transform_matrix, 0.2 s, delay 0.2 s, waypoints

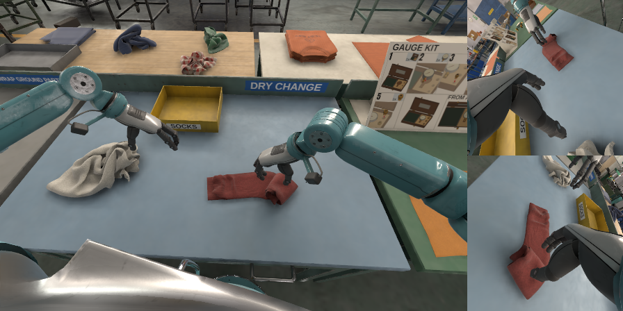R 427 -19 916, -3 -20 -98, 19 96 -20, 52, tips 15 13 125, 21 80 126, 4 80 126. L 414 340 961, -3 8 -100, -38 92 8, 96, tips 15 12 123, 21 -106 124, 4 -106 125. Base. Head 15 53. Camera 126 20 1395, 58 16 -80, 26 -97 0
right matrix: -0.981 0.189 -0.034 0.427 0.192 0.961 -0.197 -0.019 -0.005 -0.200 -0.980 0.916; gripper: 0.052; thumb: 0.015 0.013 0.125; index: 0.021 0.080 0.126; middle: 0.004 0.080 0.126
left matrix: -0.925 -0.379 -0.034 0.414 -0.380 0.922 0.075 0.340 0.003 0.082 -0.997 0.961; gripper: 0.096; thumb: 0.015 0.012 0.123; index: 0.021 -0.106 0.124; middle: 0.004 -0.106 0.125
base: 0.000 0.000 0.000
head: 0.265 0.922

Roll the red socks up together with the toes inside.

right matrix: -0.945 0.325 0.029 0.423 0.326 0.944 0.045 -0.041 -0.012 0.052 -0.999 0.926; thumb: 0.015 0.013 0.124; index: 0.021 0.081 0.126
left matrix: -0.925 -0.379 -0.036 0.414 -0.381 0.922 0.076 0.339 0.005 0.084 -0.996 0.960
head: 0.263 0.923
